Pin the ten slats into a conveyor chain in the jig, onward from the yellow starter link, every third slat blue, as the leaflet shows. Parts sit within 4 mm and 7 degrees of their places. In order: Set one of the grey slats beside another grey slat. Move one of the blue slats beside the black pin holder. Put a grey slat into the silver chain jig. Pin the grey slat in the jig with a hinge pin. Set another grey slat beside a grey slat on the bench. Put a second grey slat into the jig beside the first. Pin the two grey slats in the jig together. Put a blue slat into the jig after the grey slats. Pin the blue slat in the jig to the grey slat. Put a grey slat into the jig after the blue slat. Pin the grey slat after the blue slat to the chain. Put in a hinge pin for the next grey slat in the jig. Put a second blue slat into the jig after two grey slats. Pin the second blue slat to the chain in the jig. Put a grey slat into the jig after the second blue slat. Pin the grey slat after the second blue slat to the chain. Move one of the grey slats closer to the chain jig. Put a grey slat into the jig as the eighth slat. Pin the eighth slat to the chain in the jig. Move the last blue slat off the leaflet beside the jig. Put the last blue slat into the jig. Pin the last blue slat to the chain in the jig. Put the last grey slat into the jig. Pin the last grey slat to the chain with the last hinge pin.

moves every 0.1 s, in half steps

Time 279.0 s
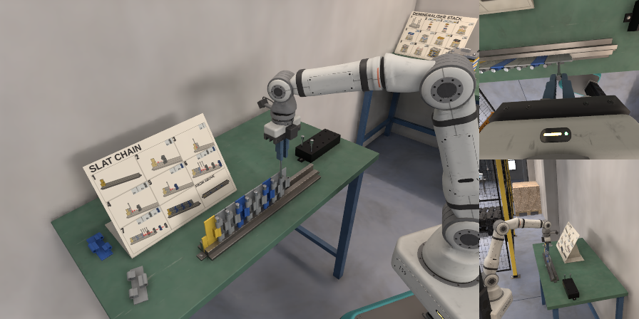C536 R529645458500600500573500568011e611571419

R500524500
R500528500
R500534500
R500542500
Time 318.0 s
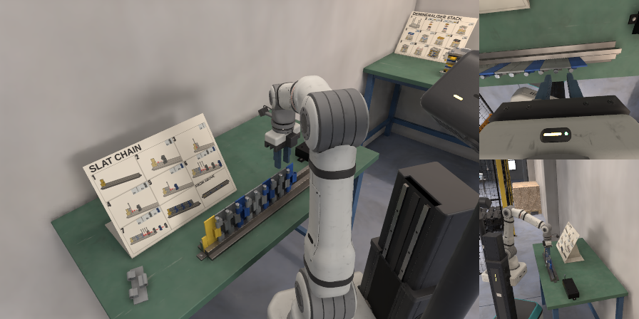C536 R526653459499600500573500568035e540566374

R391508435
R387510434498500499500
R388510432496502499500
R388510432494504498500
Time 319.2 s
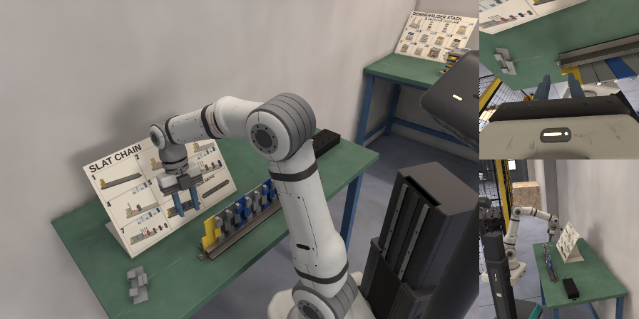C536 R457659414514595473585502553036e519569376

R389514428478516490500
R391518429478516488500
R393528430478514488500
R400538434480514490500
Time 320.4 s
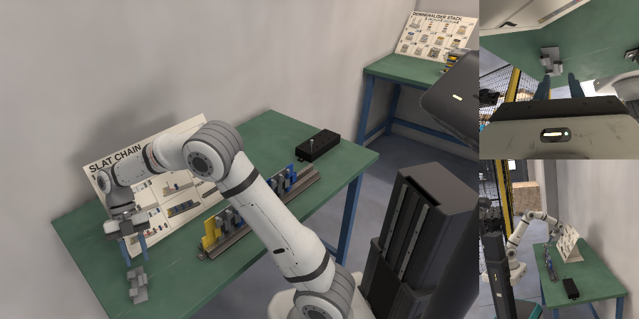C536 R426678390520584449593500537036e487585384

hold
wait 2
R503514490500502500500
R507528483
R508536479500502500500
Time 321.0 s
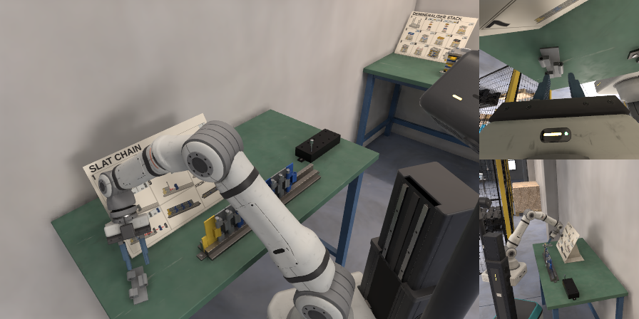C536 R426681388520584449593500536036e487585384

R508536479
R508532479
R507526483
R505520489
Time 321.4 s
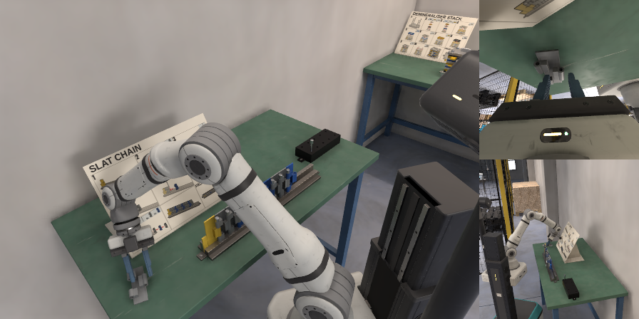C536 R428688384520584449593500536036e486586383

R504514493
R501506496
hold
R500500500500500500464
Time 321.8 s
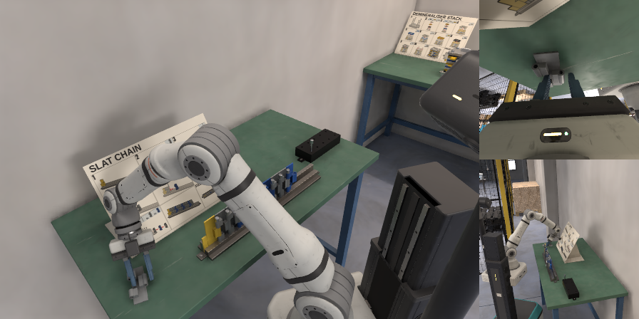C536 R428690383520584449593500536036e485586383

hold
hold
hold
hold
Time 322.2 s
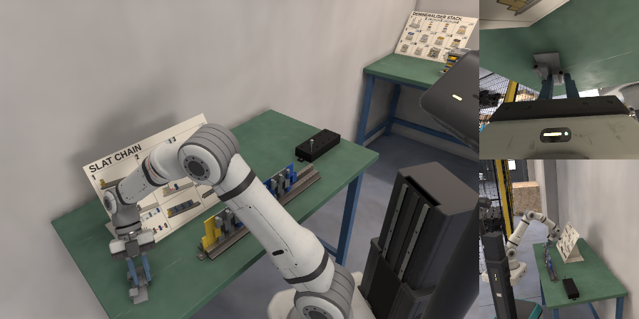C536 R428690383520584449593500536022e485586383

hold
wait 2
R500480500
R500458500
R506434500499498510500
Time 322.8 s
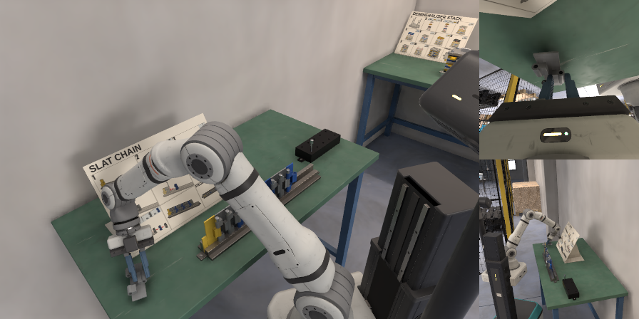C536 R428684383519584449593501536022e487585382

R519420499499494520500
R544408497497490532500
R569404498496488538500
R586410503496490545500
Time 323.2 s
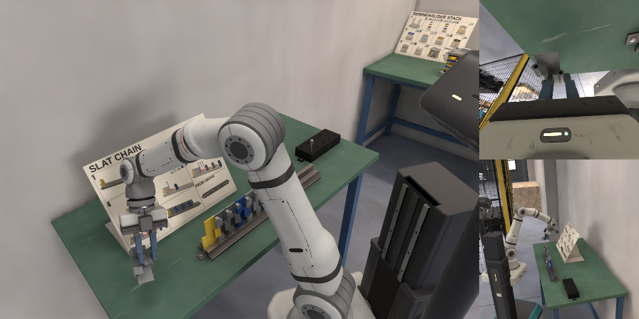C536 R437667383504585448589521541022e506573376

R594422513498494545500
R600440529502500546500
R604454543506506545500
R606468553511514544500
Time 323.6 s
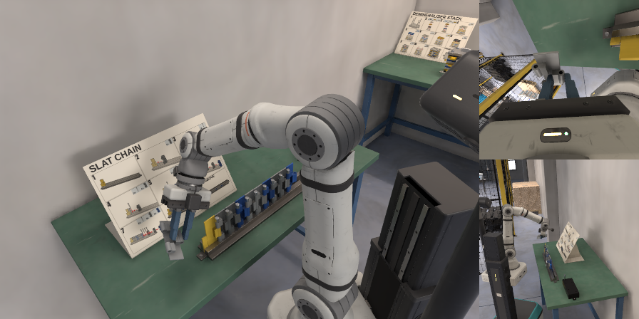C536 R460653390470582450574552541022e535565363

R606476560517518544500
R606484568526524542500
R607488572535528539500
R608490577541532532500
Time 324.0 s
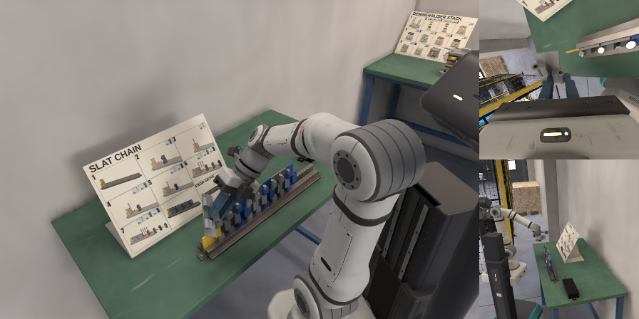C536 R483649404438575475563566541022e548565344

R607494579547534527500
R610496582549534519500
R612498584551534512500
R614500585549532503500
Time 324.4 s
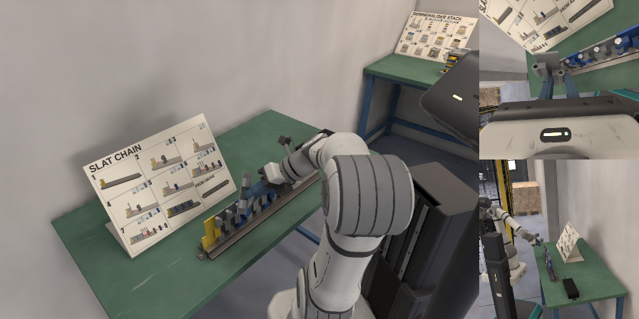C536 R506648422427566517564559549022e540568330

R616500585547528496500
R616500583544524491500
R616504583542520489500
R616506583539516486500
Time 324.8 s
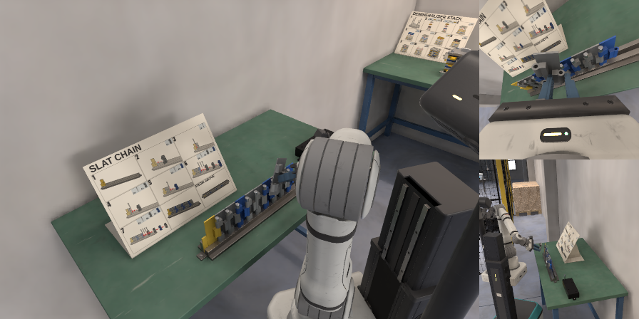C536 R529649439435559548575539554022e534566337

R615508587534512482500
R611514588530508479500
R604522590529504479500
R588536596524498480500
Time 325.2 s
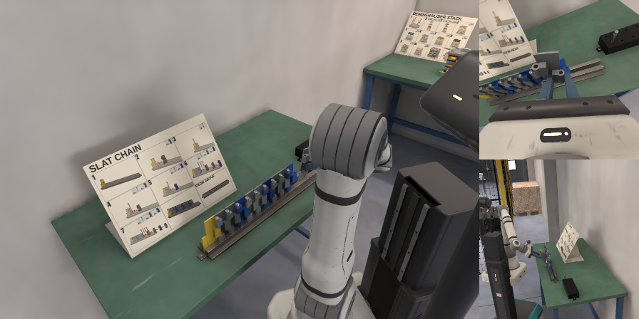C536 R552652457445555563581515557022e541564355

R566550601520490480500
R535562594515486483500
R507564581509484488500
R487554555506486493500
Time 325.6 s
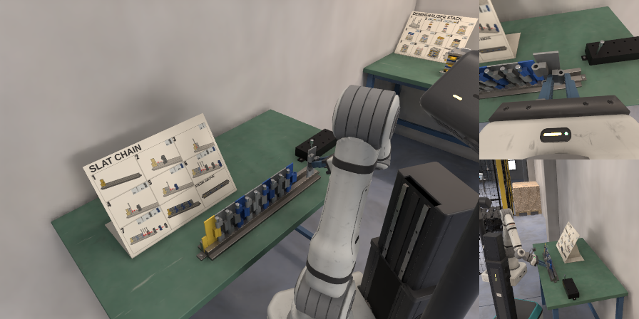C536 R558663474445555563576502565022e555567378

R480540534503490497500
R480526520
R484518512
R492510506
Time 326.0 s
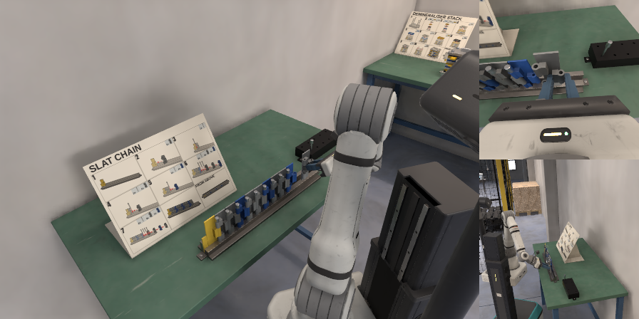C536 R554669479443554562573500568022e558570386

R498504501
hold
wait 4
R490500506498498499500
R480502513
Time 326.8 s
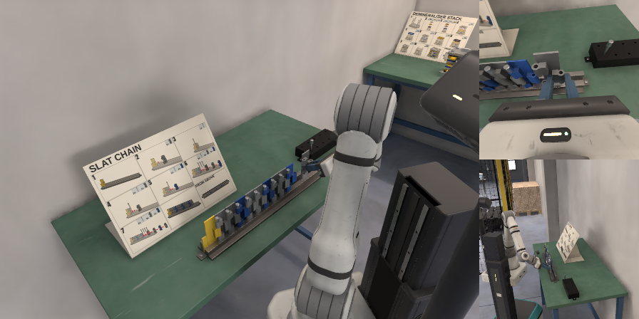C536 R553670479443555561573500568022e558570387

R477504515
R482506512
R490508506
R495512503
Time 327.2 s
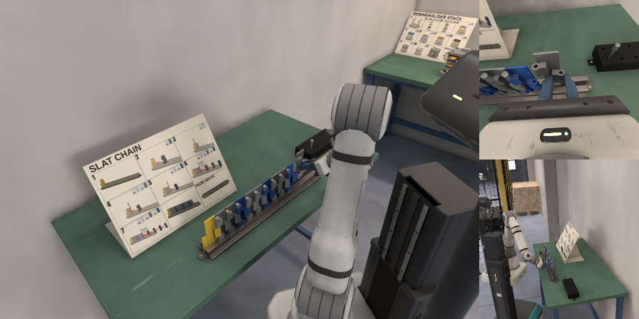C536 R550671482443555561573500569022e557571389

R498518499
R498522499
R498522499
R498518499
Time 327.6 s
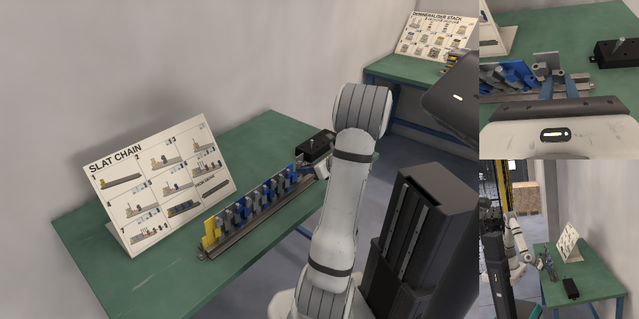C536 R550675482443555561573500569022e558572391

R495512497
R493504494
R488500491
R486500490
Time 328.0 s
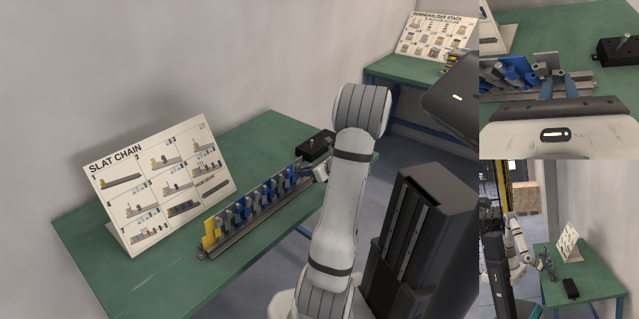C536 R549677481443555561573500568022e558572392

R488500491
R491500494
R495500497
R497500497
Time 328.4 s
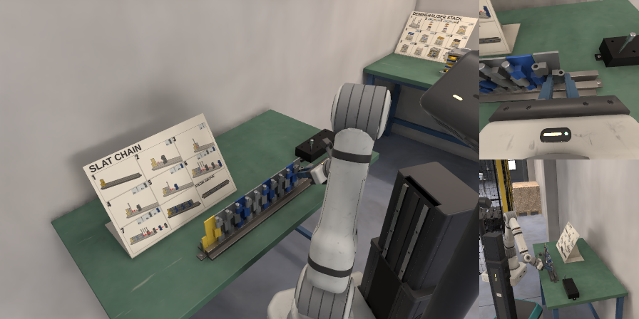C536 R547677479443555561573500569022e557571391

hold
hold
hold
R500500500498500499510
R500500500498500499508
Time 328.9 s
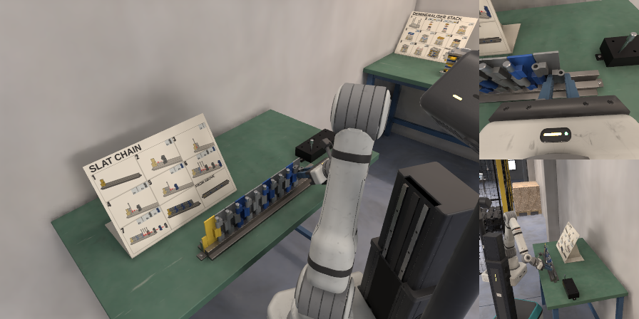C536 R546677478443555560573500568022e557571390

hold
hold
hold
hold
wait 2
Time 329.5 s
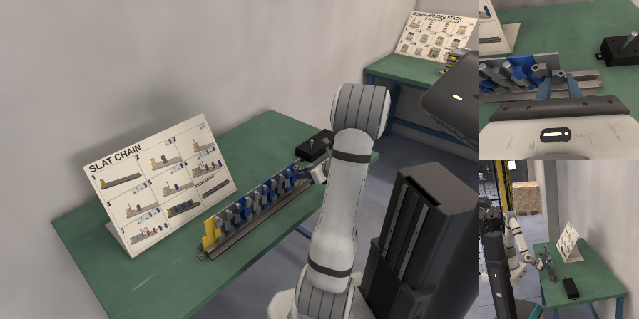C536 R546677478443556560573501569030e557571390

R509488488
R521478477
R532466465
R536456466498500499500
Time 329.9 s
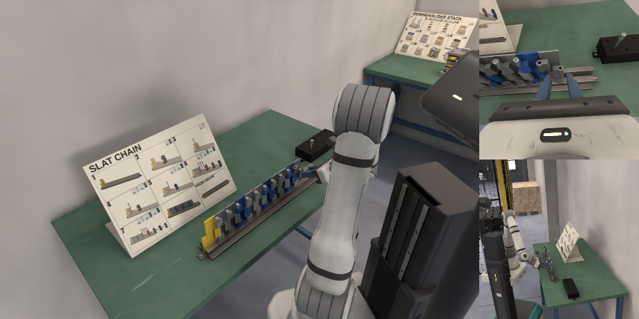C536 R550673474443556560573500568030e557569385

R528428483495494497500
R516404509492484492500
R509408542483476485500
R509428567474474481500
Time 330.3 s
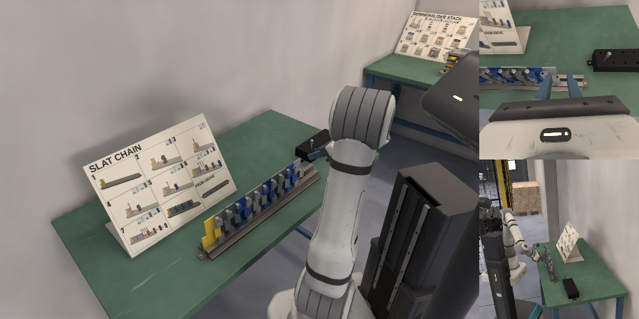C536 R555653477441565547564502577030e553567378

R512458586467478477500
R514480593462484471500
R517498598462494465500
R518506602464502457500
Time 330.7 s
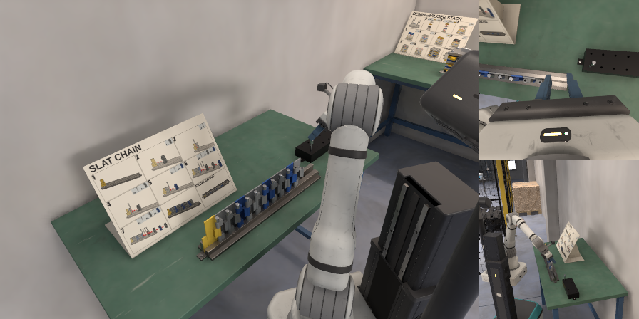C536 R558650497456587521558510581030e556574396

R521510605469510452500
R523516606476516450500
R520532586481518455500
R515546558483518464500
